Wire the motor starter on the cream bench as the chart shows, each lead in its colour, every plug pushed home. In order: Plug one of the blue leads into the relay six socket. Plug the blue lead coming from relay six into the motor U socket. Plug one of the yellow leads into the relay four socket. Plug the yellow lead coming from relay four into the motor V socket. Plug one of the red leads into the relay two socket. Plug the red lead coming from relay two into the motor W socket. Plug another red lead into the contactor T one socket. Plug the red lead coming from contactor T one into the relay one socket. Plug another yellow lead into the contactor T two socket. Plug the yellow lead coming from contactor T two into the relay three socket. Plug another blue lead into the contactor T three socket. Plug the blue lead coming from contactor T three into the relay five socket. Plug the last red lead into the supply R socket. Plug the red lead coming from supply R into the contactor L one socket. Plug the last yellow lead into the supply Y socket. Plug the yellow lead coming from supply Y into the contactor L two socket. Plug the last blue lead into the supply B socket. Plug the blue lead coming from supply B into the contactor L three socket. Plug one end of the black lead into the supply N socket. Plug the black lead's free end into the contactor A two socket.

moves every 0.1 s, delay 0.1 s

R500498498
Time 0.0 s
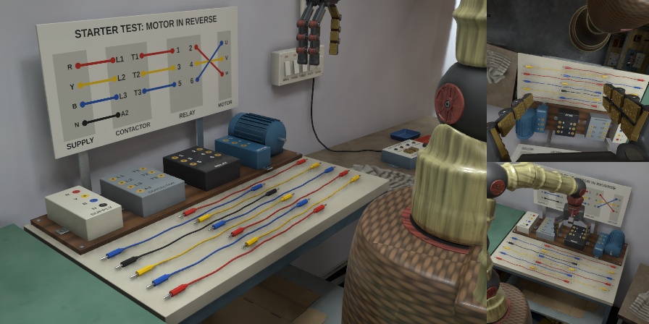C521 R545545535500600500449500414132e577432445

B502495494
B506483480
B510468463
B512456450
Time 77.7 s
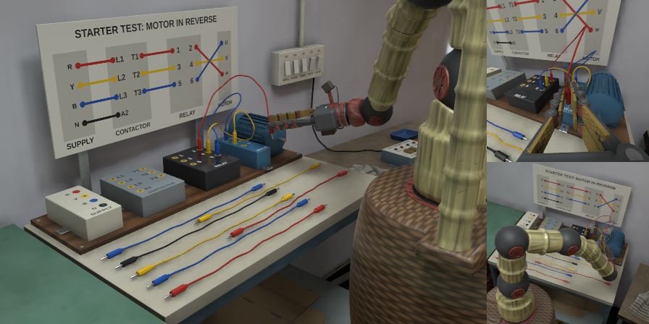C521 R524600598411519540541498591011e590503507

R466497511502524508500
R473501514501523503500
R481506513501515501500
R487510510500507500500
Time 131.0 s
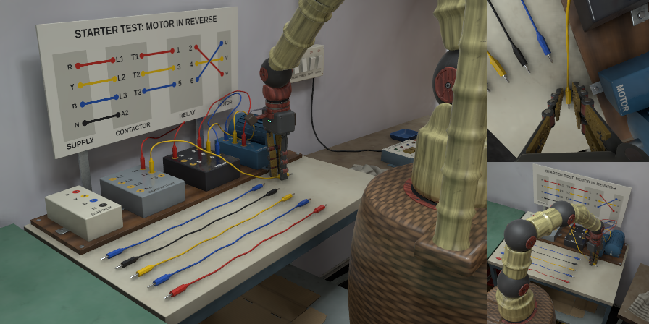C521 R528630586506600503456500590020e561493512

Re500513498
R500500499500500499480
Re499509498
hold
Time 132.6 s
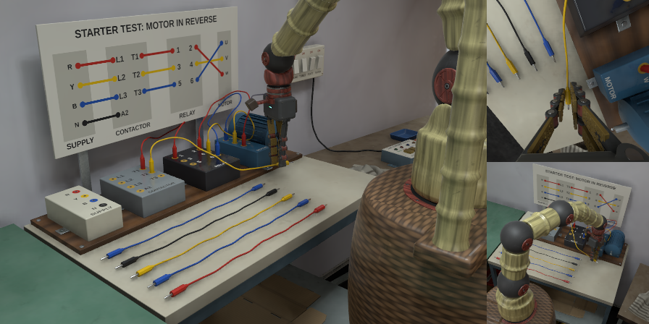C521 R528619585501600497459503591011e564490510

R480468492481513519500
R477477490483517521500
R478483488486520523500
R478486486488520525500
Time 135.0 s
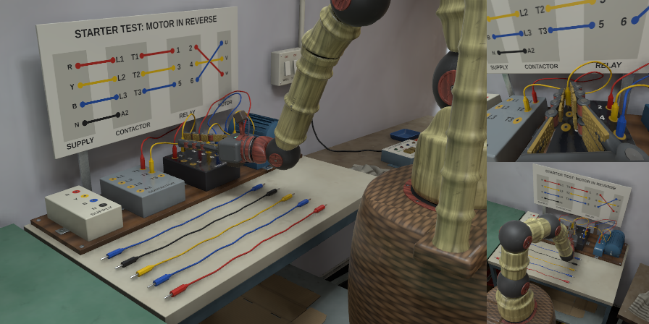C521 R466605576414506551551501586010e557509499

hold
hold
hold
R501499501
hold
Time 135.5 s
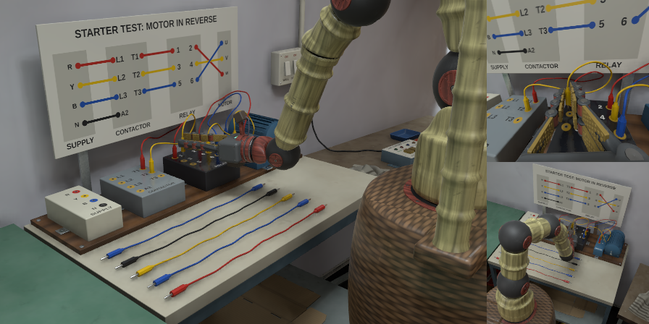C521 R466605576414507551551501586010e557509499

hold
hold
R502499499
R503500499
R503503499
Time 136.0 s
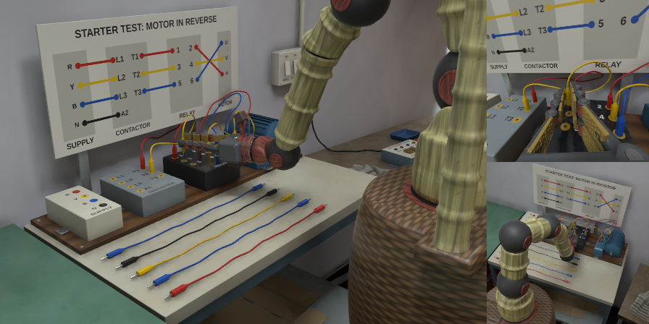C521 R467606576414507551551501586010e557509499

R501505499
R501505500
R501504500
R501503500
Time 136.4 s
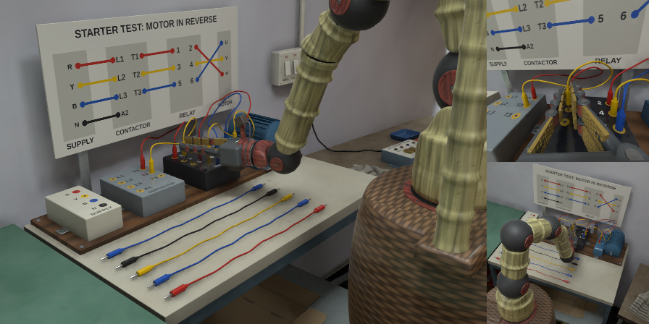C521 R467608576414506550551501586010e557511500

R501505499
hold
hold
hold
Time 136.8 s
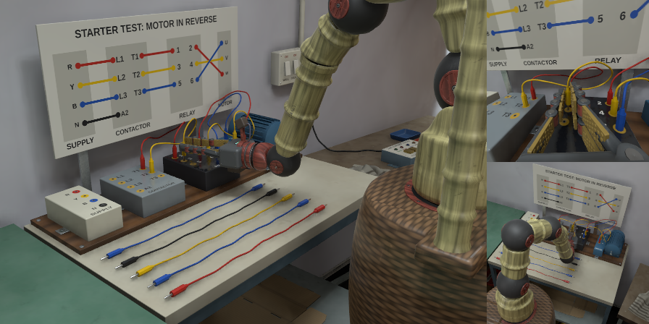C521 R467609577414505551551501586010e556513501

hold
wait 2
R502502498
R502504498
R502507498499500499500
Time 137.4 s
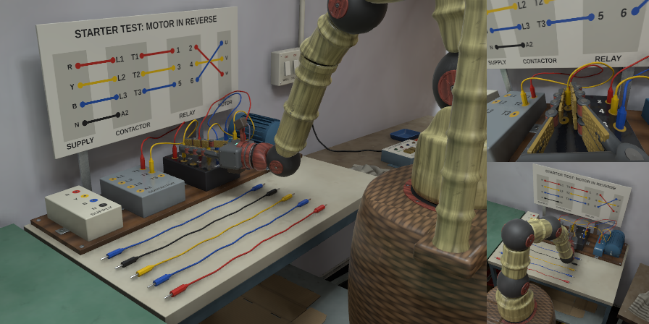C521 R467609577414506551551501586010e556513501

R502507498
R503507497499500498500
R503509497
R503511496498500497500
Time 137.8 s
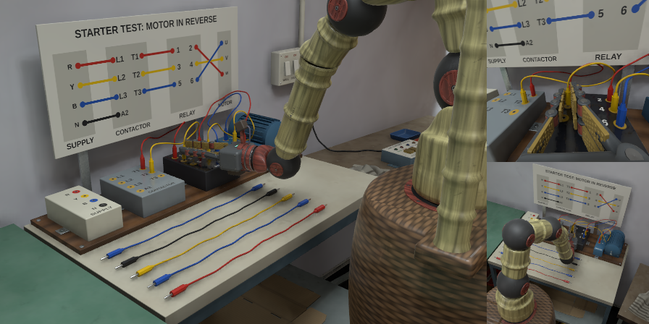C521 R467610576414506551551501586010e556514501

R504513496
R504515496497500497500
R505516495
R505515495497500496500
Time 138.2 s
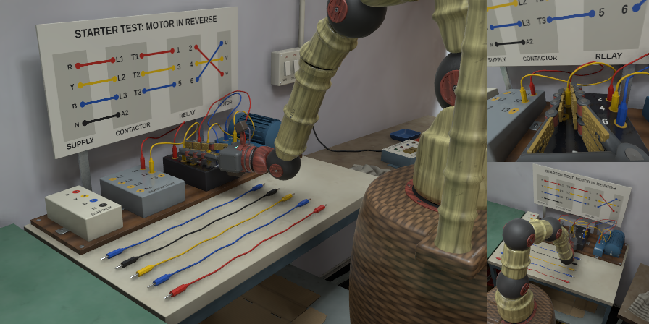C521 R467611576414506550551500586010e556515502

hold
hold
R504506497498500498500
R503501498499500499510
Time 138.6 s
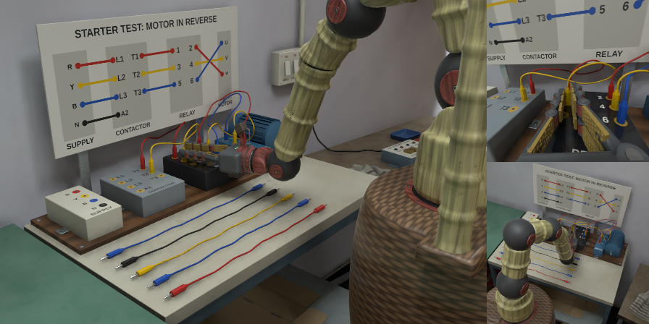C521 R467612576414506550551500586010e555515502

R502500498499500499509
Re493492507
Re493493508
hold
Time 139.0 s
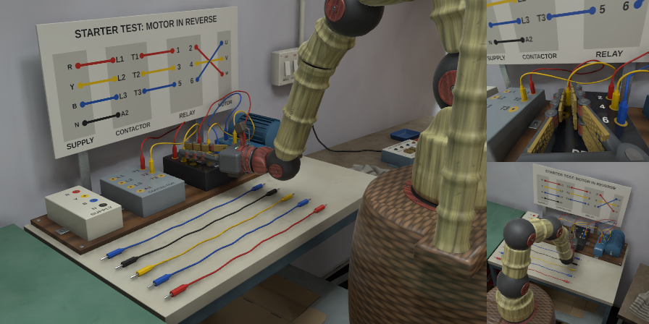C521 R467612576414507550551500586013e555514502

R503500499
hold
hold
hold
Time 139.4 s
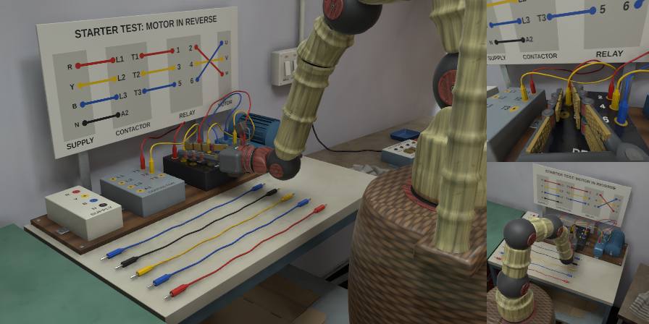C521 R467612576414507550550500586019e555513503

R513496493
R524489487500500499500
R534479481503495497500
R537469477506490495500
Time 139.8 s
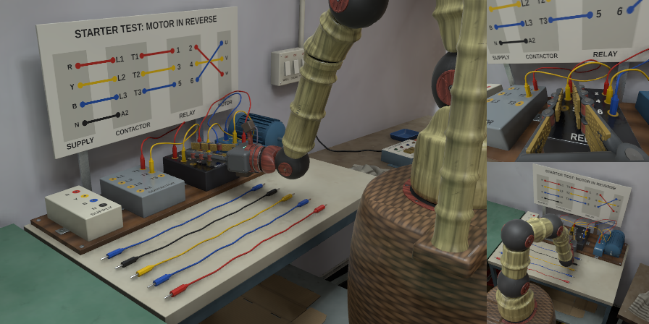C521 R473610572414509550550500587020e557510502

R531468469510483491500
R520472461515478488500
R507480454518475486500
R498488449521475484500
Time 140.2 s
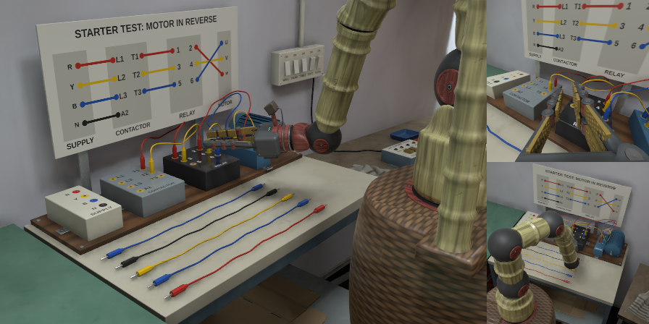C521 R485598558406515529526478594019e570495497

R494494447523474484500
R493496448524473484500
R493497452524471485500
R494498456524468486500
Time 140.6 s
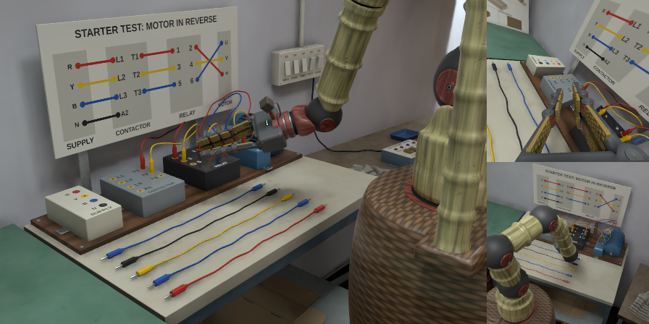C521 R482597537406533502484447583019e573485489

R494499458524465488500
R494500461524464489500
R495500463524463490500
R495500463524462491500
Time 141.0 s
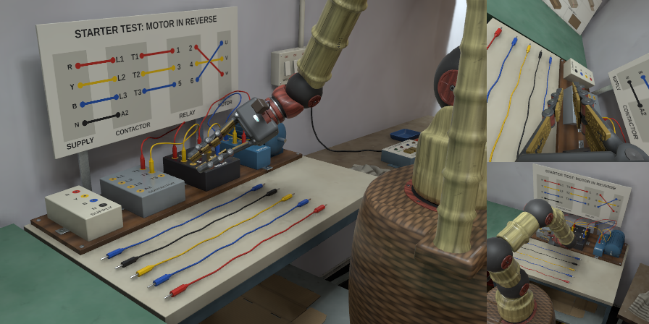C521 R479597520419553474441431542019e571478485

R495500465523462493500
R495500466523461494500
R495500467522461496500
R495500468522460497500
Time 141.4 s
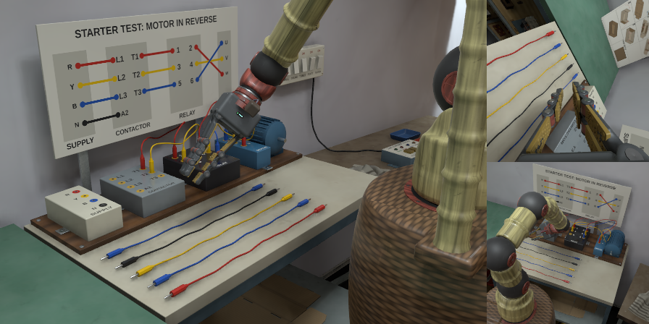C521 R476598505445572458428434481019e566473481

R495501469521460498500
R494501470520460499500
R494502471518459501500
R494502472517458502500
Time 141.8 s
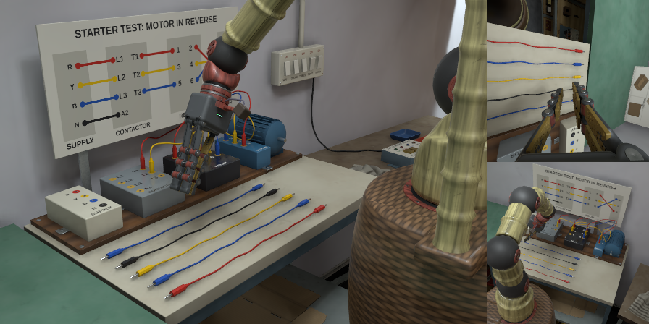C521 R473599492473587458455450426019e559471476

R495503472516458502500
R494502472516459503500
R493504470515460504500
R492506467515460505500
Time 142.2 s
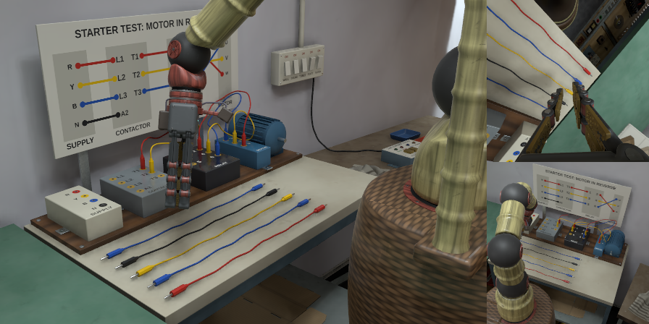C521 R470601479493595470510471405019e552470469

R491511464514461505500
R491515464514464506500
R493524472512469506500
R496531482509476505500
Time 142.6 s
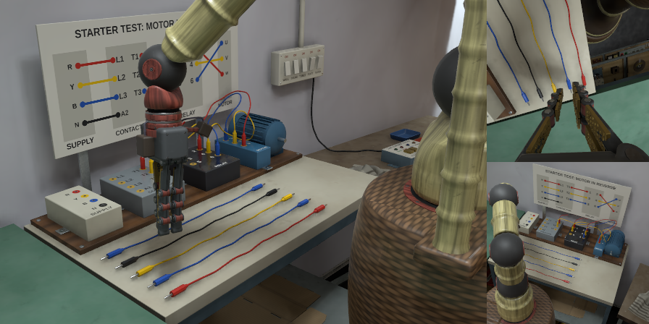C521 R465608464497599489561493421019e548471459

R499532492505487503500
R501528499
R501521501500500501500
R502516501
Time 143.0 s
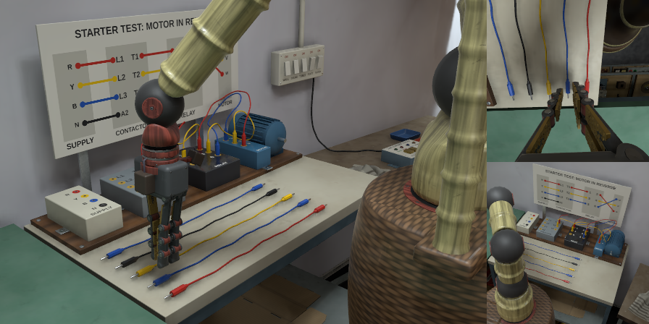C521 R464621461496600495574500433019e543477456

R502508500
hold
hold
hold
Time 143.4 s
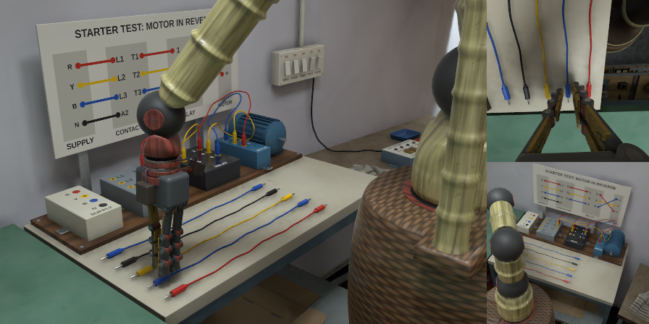C521 R464624461496600495574500433019e541480456

R502501501
R502504501499501500500
R503508500
R502509500
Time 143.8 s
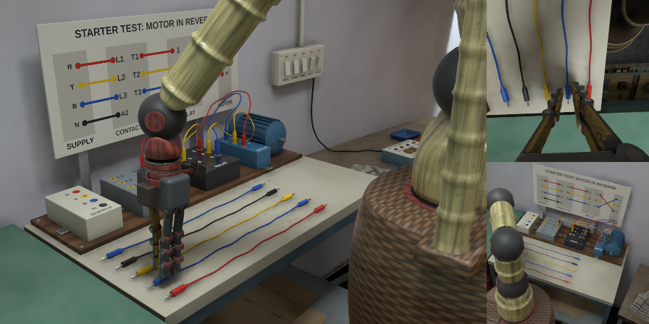C521 R465626462496600494573499432019e540480457

R502508500
R501506500
R502505500
R502503500
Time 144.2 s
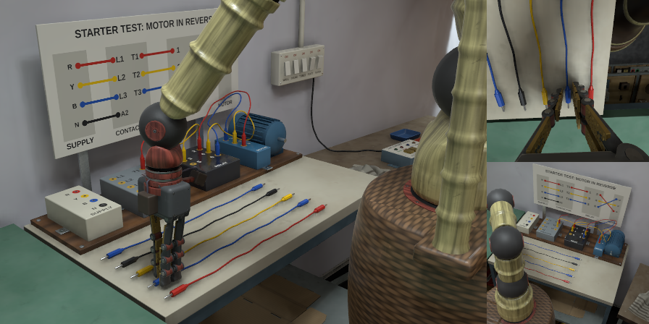C521 R465630462496600494573499432019e538483457

hold
R501500500500500501480
hold
hold
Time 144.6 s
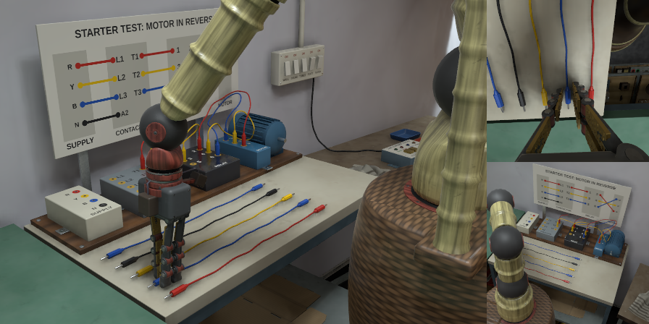C521 R465630462495600494573499432020e538483457

hold
hold
hold
hold
